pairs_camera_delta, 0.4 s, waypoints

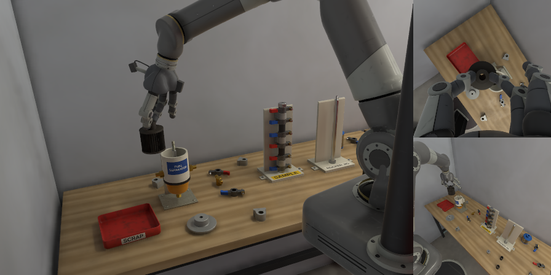R -167 -52 1058, -30 84 46, 30 -37 88, 25, tips 0 -25 175, 30 95 177, 0 24 177, -30 102 174. Camera 642, -6 -93 -36

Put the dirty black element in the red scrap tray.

position x=-58 y=+114 z=-20 rotation rx=-1.7 ry=-23.3 rz=-8.5 grip=-14 thumb thumb_x=+0 thumb_y=+22 thumb_z=-9 index index_x=+0 index_y=+0 index_z=+0 middle middle_x=+0 middle_y=-32 middle_z=-14 ring ring_x=+0 ring_y=+7 ring_z=-5
